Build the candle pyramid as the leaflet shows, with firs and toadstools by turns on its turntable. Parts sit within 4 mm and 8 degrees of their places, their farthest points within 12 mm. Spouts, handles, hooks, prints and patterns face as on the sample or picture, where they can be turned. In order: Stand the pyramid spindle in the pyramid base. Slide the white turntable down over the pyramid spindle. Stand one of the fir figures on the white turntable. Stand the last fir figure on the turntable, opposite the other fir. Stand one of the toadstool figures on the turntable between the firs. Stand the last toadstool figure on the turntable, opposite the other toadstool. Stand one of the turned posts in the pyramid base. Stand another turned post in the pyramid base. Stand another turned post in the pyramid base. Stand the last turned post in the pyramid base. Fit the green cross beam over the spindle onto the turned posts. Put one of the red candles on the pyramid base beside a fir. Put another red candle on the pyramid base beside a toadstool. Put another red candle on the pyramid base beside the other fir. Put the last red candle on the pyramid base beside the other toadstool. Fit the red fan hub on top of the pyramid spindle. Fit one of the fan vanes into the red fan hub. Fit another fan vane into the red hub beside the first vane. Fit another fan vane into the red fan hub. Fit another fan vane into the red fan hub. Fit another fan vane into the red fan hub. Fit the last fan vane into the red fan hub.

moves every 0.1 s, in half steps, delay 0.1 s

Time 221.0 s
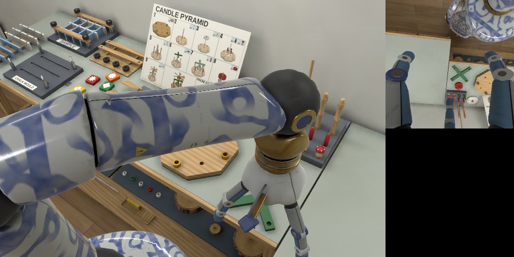C546 R520627327500600500452500588142t500418647i571541647m429541647e445555298

hold
R500494500
R500480500e500482500
R500464500e500464500
R500454500e500456500
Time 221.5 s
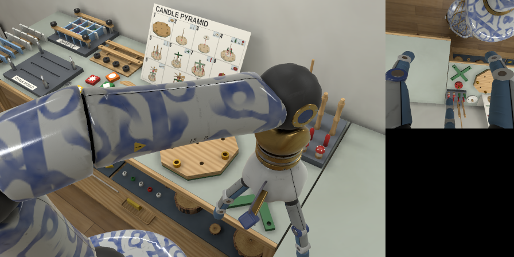C546 R520624327500600500452500588142t500418647i571541647m429541647e445554298

R500452500e500458500
R500458500e500458500
R500470500e501458501
hold
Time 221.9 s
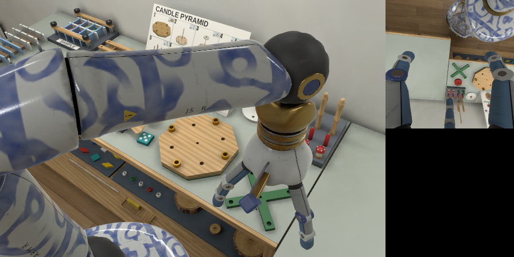C546 R520614327500600500452500588142t500418647i571541647m429541647e445545298

hold
hold
hold
hold
B500501501
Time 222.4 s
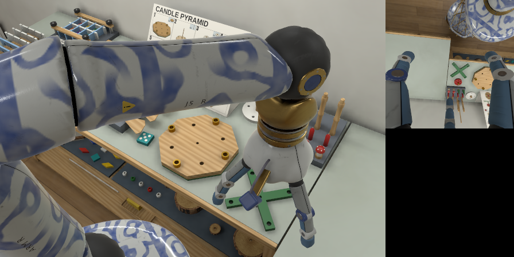C546 R520613327500600500452500588142t500418647i571541647m429541647e445542298

B502506510
B504516525
B506527541
B508536553
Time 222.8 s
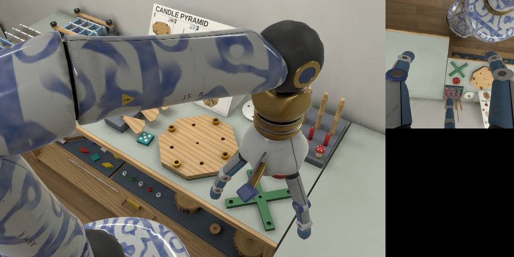C546 R518613332500600500449500586142t500418647i571541647m429541647e444542302

B509541563
B509545568
B509545569
B509543565
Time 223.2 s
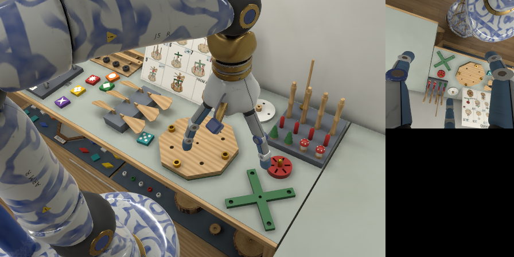C546 R505613364500600500434500575142t500418647i571541647m429541647e437542320

B508538558
B506531547
B505521532
B503510515
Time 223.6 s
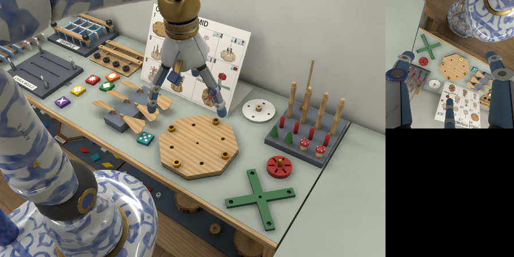C546 R486613391500600500422500563142t500418647i571541647m429541647e428542336

B504502504
B512499500
B523500499
B531500500
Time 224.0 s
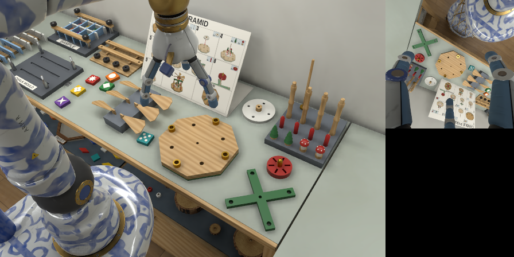C546 R484613396500600500420500560142t500418647i571541647m429541647e428542340

B537500500
B539500500
B538500500
B534500500
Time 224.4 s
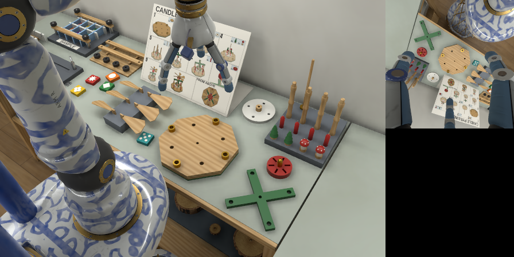C546 R492613407500600500420500560142t500418647i571541647m429541647e437542352

B527500500
B517500500
hold
hold
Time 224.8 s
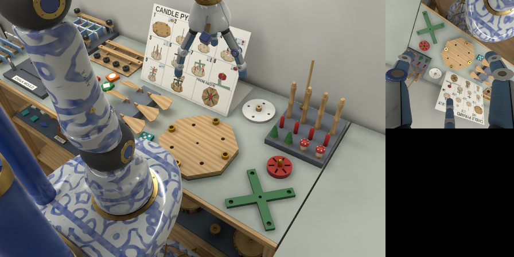C546 R501614419500600500420500560142t500418647i571541647m429541647e444542362

hold
hold
R503500501
R508504506500504500500t500506500i495497500m505497500
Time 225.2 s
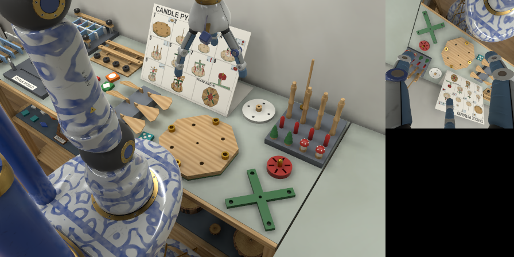C546 R501613418500600500420500560142t500418647i571541647m429541647e444542362

R516508512502510499500t500512500i490494500m510494500
R533514523502518499500t500511500i490494500m510494500
R545520530503526497500t500509499i491495499m509495499
R556526537503532497500t500506500i491495500m509495500
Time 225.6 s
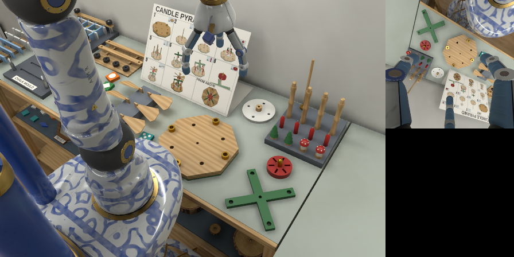C546 R504615421500600501425500566126t500429647i562535647m438535647e446541366

R561528541506536498500t500505500i490495500m510495500
R565530544506536498500t500506500i490494500m510494500
R563530545505536496500t500507500i490494500m510494500
R563530545505538496500t500508500i490494500m510494500
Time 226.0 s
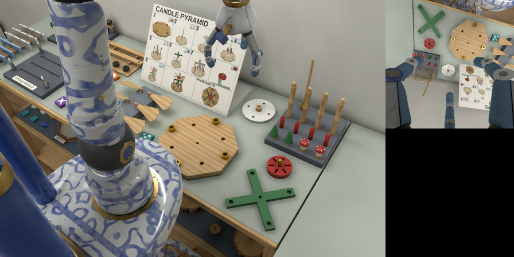C546 R517621430502600503444498583104t500436647i550529647m450529647e454542379

R565530544508538498500t500508500i490494500m510494500
R565530544508536498500t500508500i490494500m510494500
R564530543508536498500t500508500i490494500m510494500
R562530543508538499500t500508500i489494500m511494500
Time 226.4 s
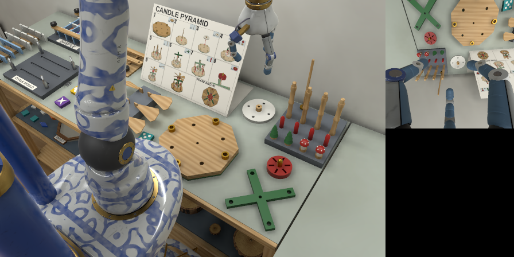C546 R530627439504600506466496594082t500445647i540523647m460523647e463546393

R565530544508538499500t500511500i489494500m511494500
R565530544508536499500t500512500i494496500m506496500
R565530544508536499500t500512500i495497500m505497500
R565528544508536499500t500512500i497498500m503498500
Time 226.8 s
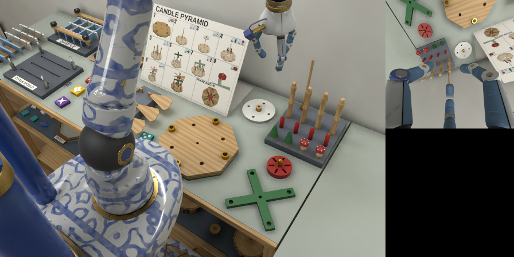C546 R545634449506599509497491600053t500459647i527516647m473516647e473554404

R563528545508538499500t500503499i495497498m505497498
R562530543508538499500t500511496i483490493m517490493
R563530545508536499500t500504500i499500500m501500500
R565530544509536501500t500507499i495497498m505497498
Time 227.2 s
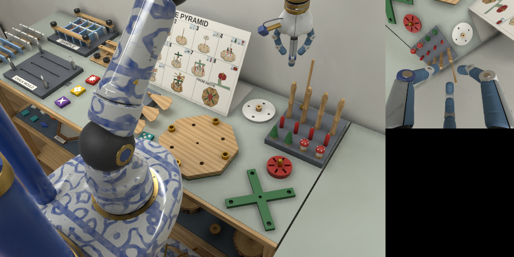C546 R559640459509599512524486596035t500469646i520511645m480511645e484564414

R564528543509536501500t500513496i488493494m512493494
R559526540509534501500t500499501i506503502m494503502
R549522535509528501500
R538516526506520500500i512507505m488507505
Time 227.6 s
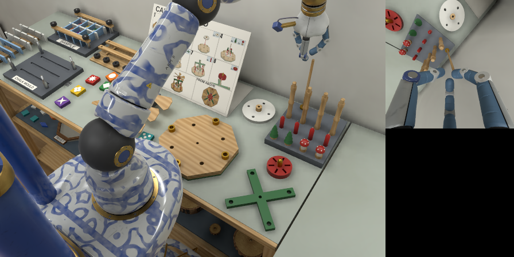C546 R573647468511598515549482586014t500481643i511506642m489506642e495580420

R526510515504514499500
R513504508
R503500503502502499500
hold
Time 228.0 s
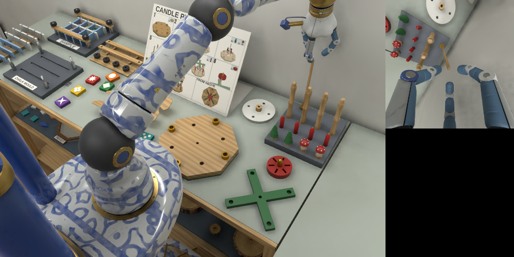C546 R579649472512598516558480579037t500473646i523513647m477513647e501588421

hold
hold
hold
hold
R500508500t500505500i496498500m504498500
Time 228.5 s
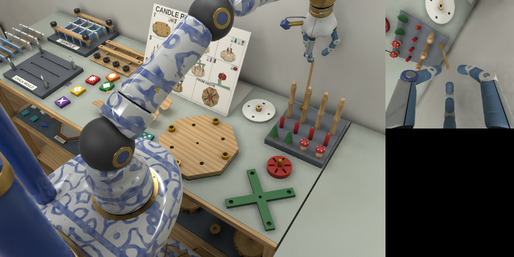C546 R579649472512598517558479579038t500473647i523513647m477513647e501588421

R501520502499500498500
R499536503t500505500i495497500m505497500
R498548501t500505500i495497500m505497500
R500548500t500505500i495497500m505497500
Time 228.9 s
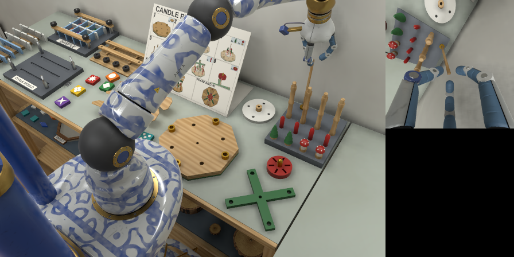C546 R579655473513598516558479579028t500478646i519511647m481511647e500589422

R500542500t500505500i495497500m505497500
R498532501t500505500i495497500m505497500e495508510
R498522501t500505500i495497500m505497500
R499510498t500505500i495497500m505497500
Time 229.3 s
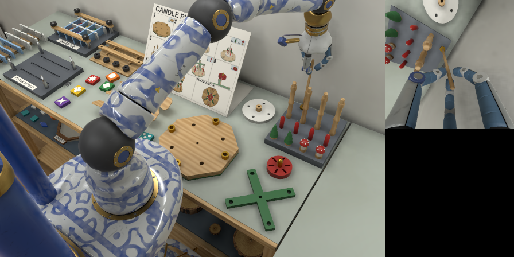C546 R579663473513598516558479579015t500485647i513508647m487508647e500591424

Rt500505500i495497500m505497500
R500500500t500505500i495497500m505497500
Rt500503500
Rt500503498i494496496m506496496
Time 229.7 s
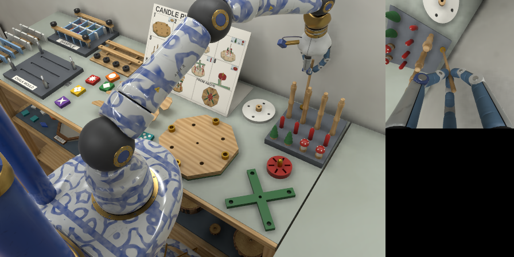C546 R578664473513598516558479579005t500489647i509505648m491505648e500591424

Rt500507495i489493492m511493492
Rt500510493i485492489m515492489
Ri486493491m514493491
Rt500510495
Ri487493492
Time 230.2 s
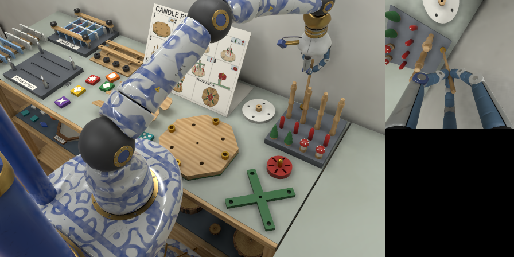C546 R578664473513598516558479579003t500490645i508504646m492504646e500591424

R500496500
R500488500
R500476500
R498468501500498500500
R494464502500496500500
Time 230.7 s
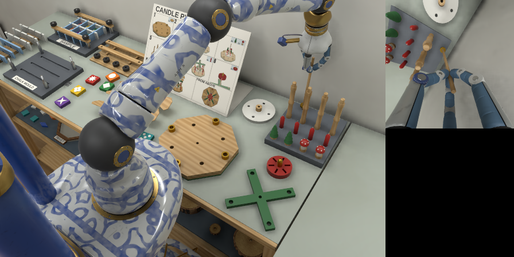C546 R578663473513598516558479579003t500490646i508504646m492504646e500590424

R478470509498488501500
R459478515498480501500
R439486519498474501500
R424490520496468501500
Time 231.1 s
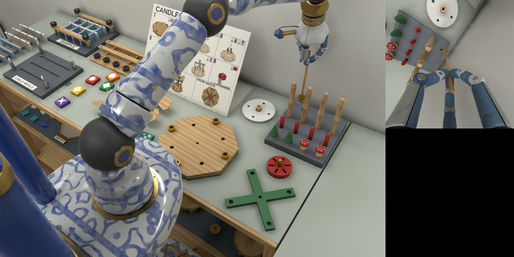C546 R575656474512598516552480583003t500490646i508504646m492504646e497586424

R416492514496464501500
R414494506496464501500
R413492496496464501500
R414492488497464503500
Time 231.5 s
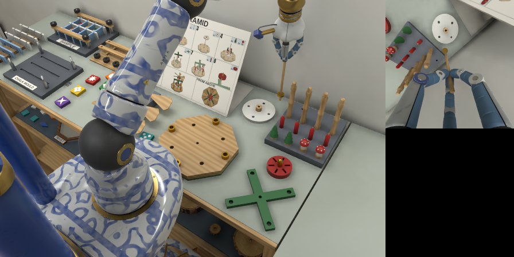C546 R556654478507598517528482594003t500490646i508504646m492504646e487575423

R419490476499466503500
R422490466499466503500e456450468
R425492455499464503500
R432494450499464503500
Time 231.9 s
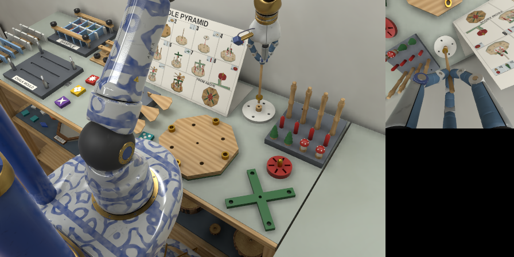C546 R538653473502599517502483599003t500490646i508504646m492504646e477563417

R444492449499468503500
R454492454499474503500
R468496464499480503500
R482498476499488503500
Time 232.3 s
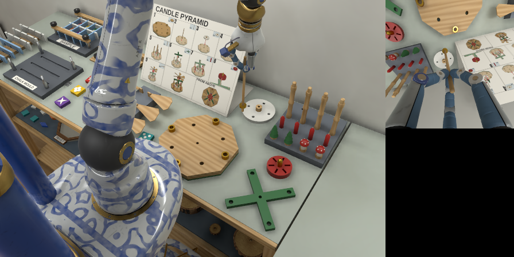C546 R525652463497599517478483596003t500490646i508504646m492504646e470554407

R492498488501494502500
Ri487492492m513492492
hold
R501500502498500501500
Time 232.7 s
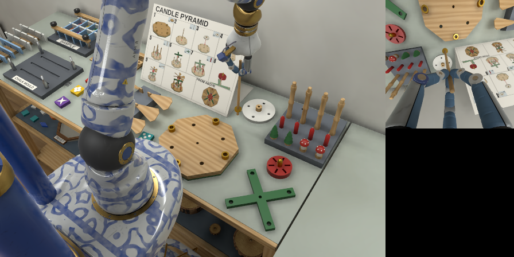C546 R522651459495598517473482595003t500490646i508504646m492504646e469552404

hold
hold
B499500500
B490500500
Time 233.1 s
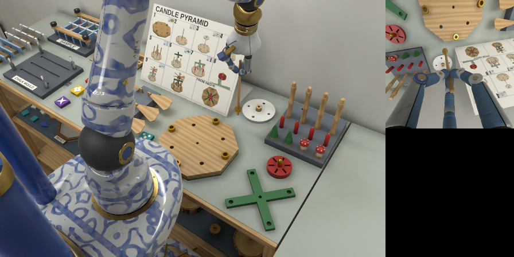C546 R522651460495599516473483595003t500490646i508504646m492504646e469552405

B476499499
B466498498
R498496494 B466498498
B477499499
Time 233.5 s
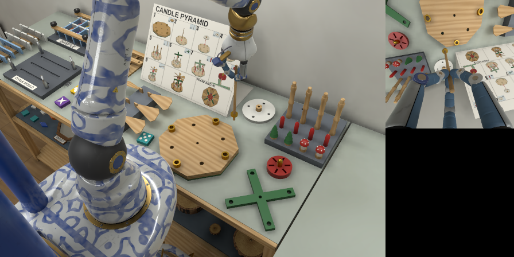C546 R518652454495599516473483595003t500490646i508504646m492504646e465552397

hold
hold
hold
hold
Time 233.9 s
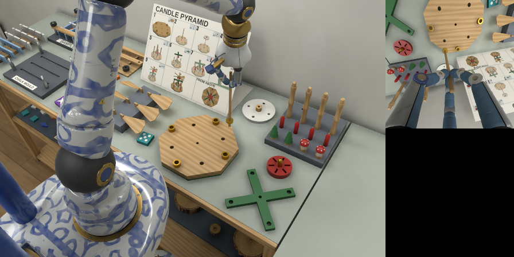C546 R514651447495599516473483595003t500490646i508504646m492504646e461552392

hold
hold
R491500497500496500500
R477500493500490500500
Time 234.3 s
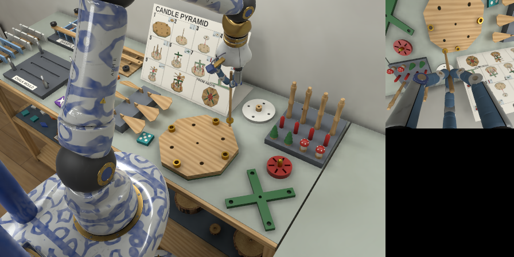C546 R514651447495599516473483595003t500490646i508504646m492504646e461552393

R459502490502484499500
R445504486503478501500
R429504483501472502500
R422504481503468501500
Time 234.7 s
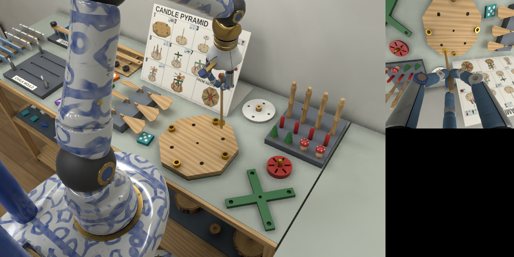C546 R506652445493598517463482591003t500490646i508504646m492504646e458550389

R427504482503470501500
R438502482503474503500
R454502488501482504500
R470502493501488502500
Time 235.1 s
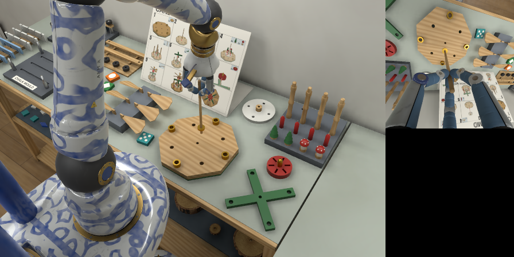C546 R492653442489598517446480582003t500490646i508504646m492504646e452546382

hold
R496500499
hold
hold
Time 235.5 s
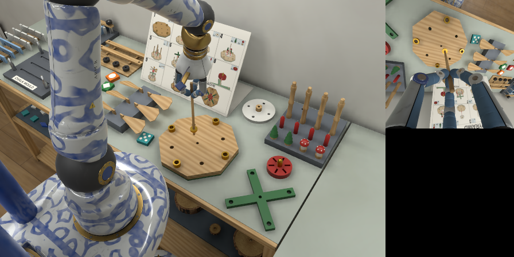C546 R486654440487598516440479577003t500490646i508504646m492504646e451545381

hold
hold
hold
R503506501497500497500
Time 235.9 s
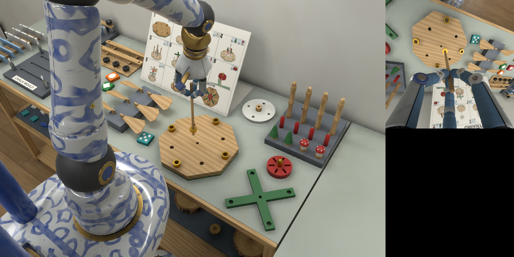C546 R486654440487598516440479577003t500490646i508504646m492504646e451545381

R503514501496500495500
R501524502494500494500
R500528500494500494500
R500524500494500496500
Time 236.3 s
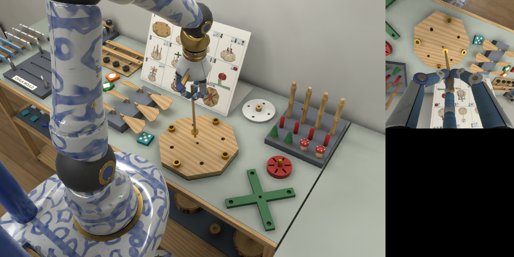C546 R487657440490599513439483578003t500490646i508504646m492504646e452546383

R500516500
R500512500
R500512500
hold
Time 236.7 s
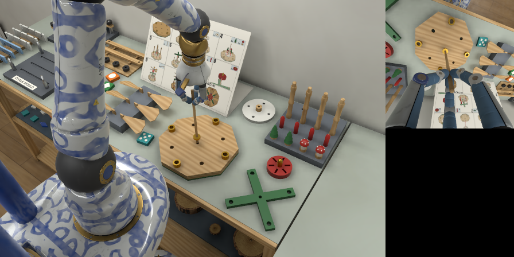C546 R487661441492599511439486578003t500490646i508504646m492504646e453547386

hold
hold
hold
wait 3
R500508500
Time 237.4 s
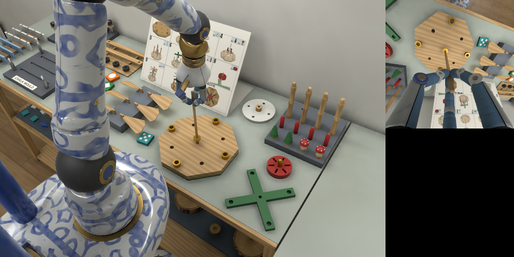C546 R487662441492599511439486578003t500490646i508504646m492504646e453547386

R498514501
R498516501
R500516500
hold
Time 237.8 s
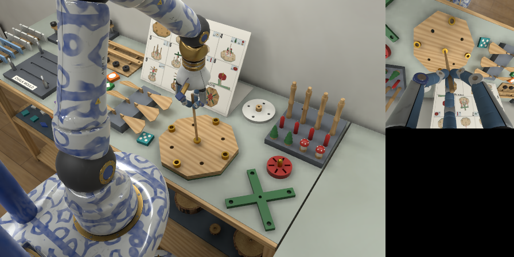C546 R486664441492599511439486578003t500490646i508504646m492504646e454548387

R500502500
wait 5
Rt500505497i493496496m506496496
Rt500499500i499500500m501500500
Ri501500500m499500500
R500502500t500499500i501501500m499501500
Rt500498500i502501500m498501500
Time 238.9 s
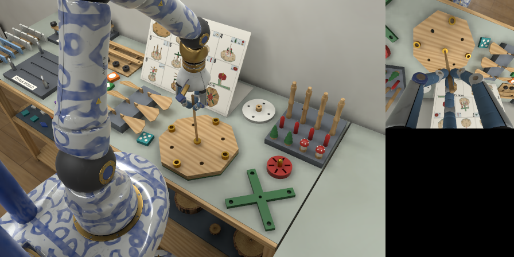C546 R486665441492599511439486578006t500488646i509505647m491505647e454548388

Rt500497500i502501500m498501500
Rt500491500i508505500m492505500
Rt500486501i512507500m488507500
Rt500483501i516509500m484509500
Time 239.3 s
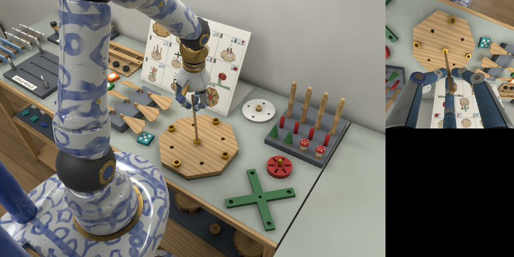C546 R486666441492599511439486578013t500484646i512506647m488506647e454549388

Rt500482500i517510500m484510500
Rt500482500i517510500m483510500
Rt500482500i516510500m483510500
Rt500482500i516510500m483510500
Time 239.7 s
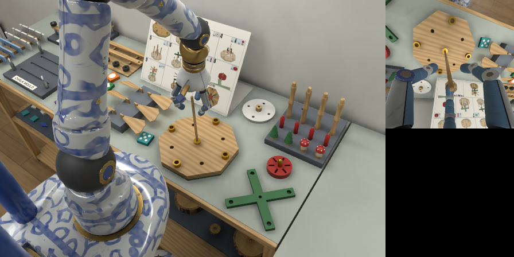C546 R486666441492599511439486578056t500462647i531517647m470517647e454549388

Rt500482500i516510500m484510500
Rt500484500i515509500m485509500
Rt500491499
hold
